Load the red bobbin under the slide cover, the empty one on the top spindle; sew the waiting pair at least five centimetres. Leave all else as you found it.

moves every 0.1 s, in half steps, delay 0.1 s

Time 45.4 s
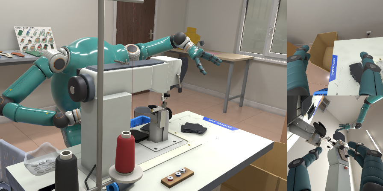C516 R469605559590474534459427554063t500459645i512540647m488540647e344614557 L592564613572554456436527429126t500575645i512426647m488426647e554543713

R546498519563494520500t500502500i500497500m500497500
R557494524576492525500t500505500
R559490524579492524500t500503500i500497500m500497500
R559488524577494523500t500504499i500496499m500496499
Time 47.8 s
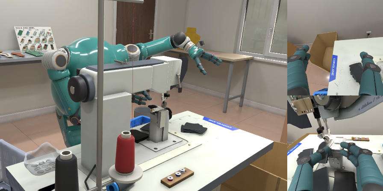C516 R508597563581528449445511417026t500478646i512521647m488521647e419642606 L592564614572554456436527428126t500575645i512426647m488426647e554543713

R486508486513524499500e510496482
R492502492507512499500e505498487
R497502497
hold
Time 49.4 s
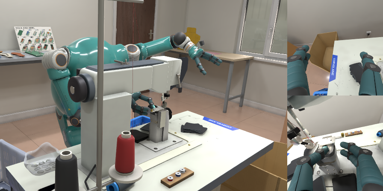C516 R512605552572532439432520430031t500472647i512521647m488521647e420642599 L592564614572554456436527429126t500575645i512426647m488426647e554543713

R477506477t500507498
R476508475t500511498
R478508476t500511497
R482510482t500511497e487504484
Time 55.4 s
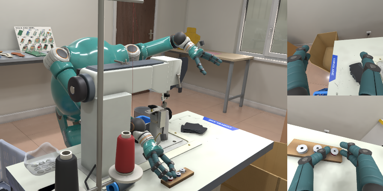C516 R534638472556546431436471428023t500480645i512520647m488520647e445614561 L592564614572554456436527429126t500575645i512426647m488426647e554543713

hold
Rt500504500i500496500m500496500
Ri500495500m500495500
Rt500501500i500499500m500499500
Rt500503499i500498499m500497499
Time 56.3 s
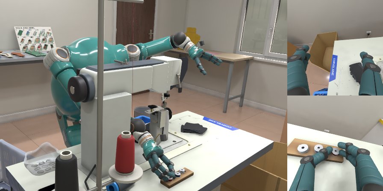C516 R534639472556546431436471428013t500486644i512514645m488517646e445614561 L592564614572554456436527429126t500575645i512426647m488426647e554543713

R499500502
Rm500494498
R502500501t500503499m500494498
Rt500501500i500502501m500496499
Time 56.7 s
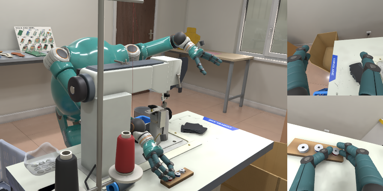C516 R533639472556546431436471428012t500486644i512512645m488517647e445614561 L592564613572554456436527429126t500575645i512426647m488426647e554543713

hold
hold
R500498500t500501500
R500496500
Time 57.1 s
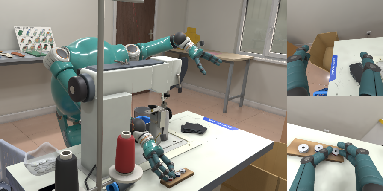C516 R534638472556547432436471428013t500485645i512514646m488517647e445614561 L592564613572554456436527429126t500575645i512426647m488426647e554543713

R500492500
R500488500
R500484500
R502480501
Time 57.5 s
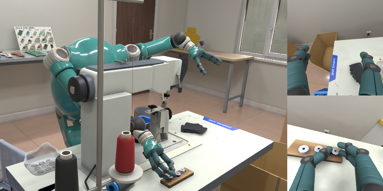C516 R533637472556547432436471428013t500485645i512514646m488516646e445614561 L592564613572554456436527429126t500575645i512426647m488426647e554543713

R502476501
R500478500
R500488500
hold
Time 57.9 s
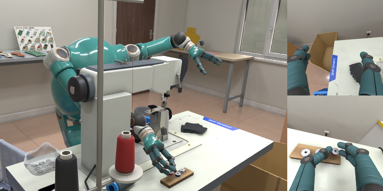C516 R534632472556547432436471428013t500485645i512514646m488516646e445614561 L592564614572554456436527429126t500575645i512426647m488426647e554543713

hold
R497492518498502495500
R494482541494504489500
R487474564492502482500
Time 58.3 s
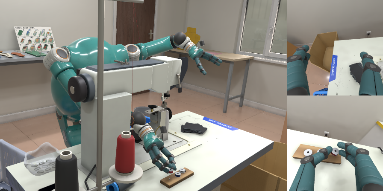C516 R533631475557544431435472429013t500485645i512514646m488516646e445615563 L592564613572554456436527429126t500575645i512426647m488426647e554543713

R478466580493498475500t500503499i500499500
R467466584497488477500e447568556
R460466581499478480500e429560529
R449472576503470488500e421550513
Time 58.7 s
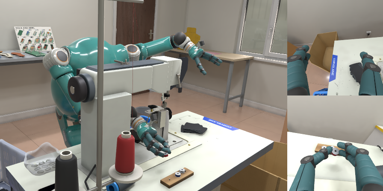C516 R528623492566532432435480427013t500485645i512513646m488516646e438629577 L592564614571554456435527429126t500575645i512426647m488426647e554543713

R442474573508468497500e426538502
R436478571510474506500e435530495
R434480570512480514500
R432482569511486520500
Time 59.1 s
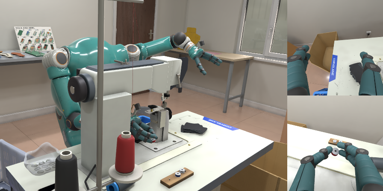C516 R513617511579537450452486413013t500485645i512513646m488516646e420639579 L592564613571554456435527429126t500575645i512426647m488426647e554543713

R432482569512494524500
R436482571510504528500
R444480578507510531500
R456478586503516529500e526494515
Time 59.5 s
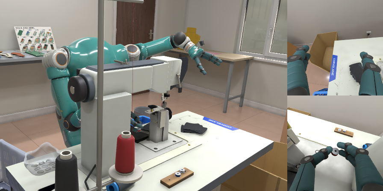C516 R500614525572552453455483412013t500485645i512513646m488516646e419640581 L592564613572554456436527429126t500575645i512426647m488426647e554543713

R470474589496520524500m500497500e531492519
R492472592490522513500e531494530
R516472591483518504500e527496535
R536470584477512493500t500502499i500501500m500497499e515500532
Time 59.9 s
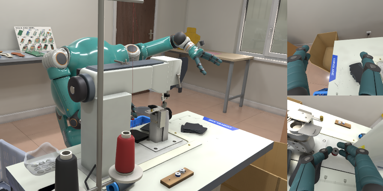C516 R496608547556557440445472422013t500485645i512513646m488517647e425639588 L592564613572554456436527429126t500575645i512426647m488426647e554543713

R547472574475504483500e505502526
R555476562477498477500t500501500m500498499e493506517
R553480550478494476500e489506506
R544486535482494480500t500502499m500497499
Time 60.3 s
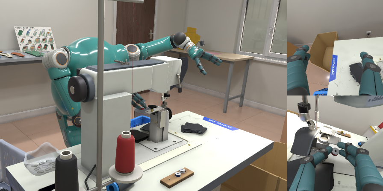C516 R507602561563536431439467428014t500485645i512514646m488517647e425639592 L592564614572554456436527429126t500575645i512426647m488426647e554543713

R530492521489494485500
R515494511495496491500
Rt500503499i500499500m500496499
hold
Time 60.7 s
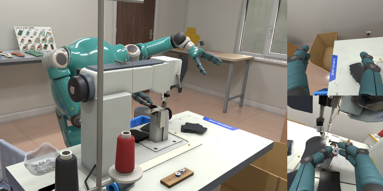C516 R512600564567528431439468428013t500485645i512514646m488517647e424640593 L592564613572554456436527429126t500575645i512426647m488426647e554543713

R500500500500498500500
hold
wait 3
R501500498
R499500497
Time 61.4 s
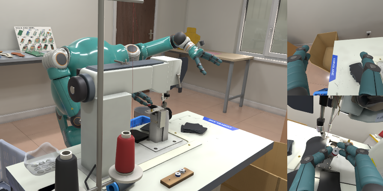C516 R512600564567528431439468427012t500485645i512513646m488517647e424640592 L592564613572554456436527429126t500575645i512426647m488426647e554543713

Rt500502500
hold
Ri500501500m500497499
Rt500502499
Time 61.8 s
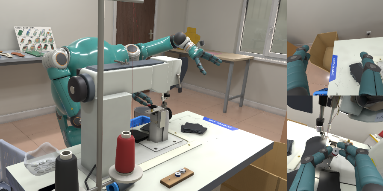C516 R511600563567528431439468427013t500485646i512513646m488516647e424640592 L592564613572554456436527429126t500575645i512426647m488426647e554543713

R503502497t500501499m500498499
R509504493
R517504490498502499500
R524504484t500503499i500499500m500497499
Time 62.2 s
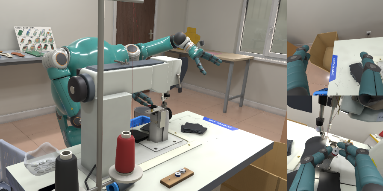C516 R513601562567528431439468428014t500484645i512514646m488516647e424640592 L592564613572554456436527429126t500575645i512426647m488426647e554543713

R525506482499500502500m500496499
R522506483499500502500e511494485
R516506487
R512504488
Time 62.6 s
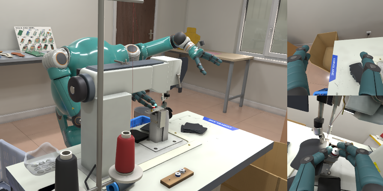C516 R518602559566528430439467428013t500485645i512513646m488516647e427639589 L592564613572554456436527429126t500575645i512426647m488426647e554543713

R508504490
R508504492
hold
hold
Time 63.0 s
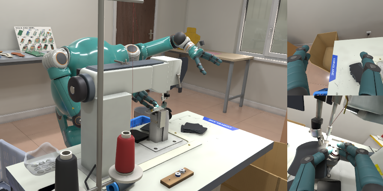C516 R519602557566528431439467428012t500486645i512513646m488517647e427638589 L592564614572554456436527429126t500575645i512426647m488426647e554543713

Rt500501500i500501500m500497499
Rt500498500i500503500m500499499
Rt500495501i500505501m500501500
Rt500494501i500505501m500502500
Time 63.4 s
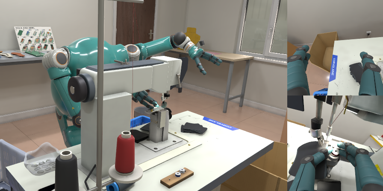C516 R519602557567528431439467428013t500485645i512514646m488517647e427638589 L592564614572554456436527429126t500575645i512426647m488426647e554543713

Rt500494501
Rt500494501m500502500
Rt500494501
Rt500494501i500501500m500502500
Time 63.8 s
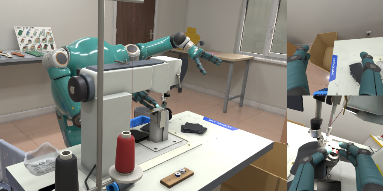C516 R519602557567527431439467428018t500483645i512518647m488518646e427638589 L592564614572554456436527429126t500575645i512426647m488426647e554543713

Rt500493502
Rm500502500
Rm500501500
Rm500499500
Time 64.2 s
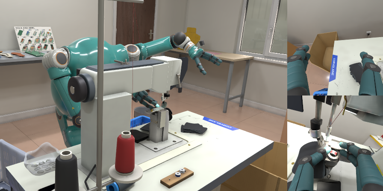C516 R519602557567527431439467428021t500481645i512519647m488519646e427638589 L592564614572554456436527429126t500575645i512426647m488426647e554543713

Rt500494501m500499500
R498502504
R486500512t500494502
R477496519t500493501i500502500m500502500
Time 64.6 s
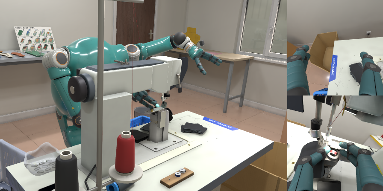C516 R518602558567527431439467428024t500478646i512519647m488519646e427639590 L592564613572554456436527429126t500575645i512426647m488426647e554543713

R471494523t500494501
R475496520i500502500e489504506
R487498510t500499500
Rt500504499
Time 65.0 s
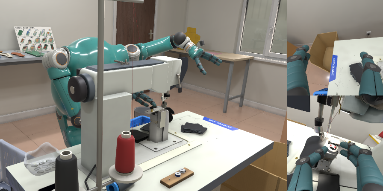C516 R513601562566528431439467428031t500473647i512521647m488521646e425640591 L592564614572554456436527428126t500575645i512426647m488426647e554543713

Rt500505499
hold
hold
hold
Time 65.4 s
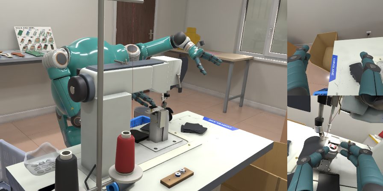C516 R513601562566528430439467428027t500477646i512521647m488521646e425640591 L592564614572554456436527429126t500575645i512426647m488426647e554543713

hold
hold
hold
hold
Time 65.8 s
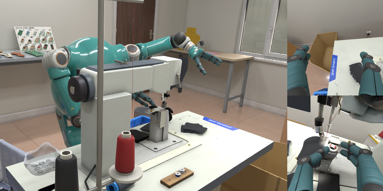C516 R513601562566528430439467428027t500477646i512521647m488521646e425640591 L592564613572554456436527429126t500575645i512426647m488426647e554543713

hold
hold
hold
hold
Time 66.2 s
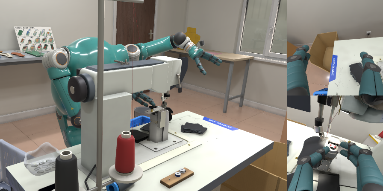C516 R513601562566528430439467428027t500477646i512521647m488521646e425640591 L592564613572554456436527429126t500575645i512426647m488426647e554543713

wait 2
Rt500501500i500499500
R503498499503502497500t500503499i500497499m500498499
R507496499508504492500t500507498i500494499m500495499
R512494498514504488500t500501500i500499500m500499500
R513492495517506485500t500508498i500494499m500494499
R513492495518506484500t500501501i500498501m500499501
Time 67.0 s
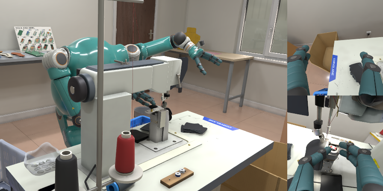C516 R515600561566528431436474428019t500482644i512517646m488518646e426639593 L592564613572554456436527429126t500575645i512426647m488426647e554543713

R515492495518506484500t500503501i500496501m500497501
R515492495518506484500t500502502i500496501m500497501e516494513
R515494495515506485500t500504501i500494500m500495500e515494511
R515498491511504489500t500505500m500495500e510494506
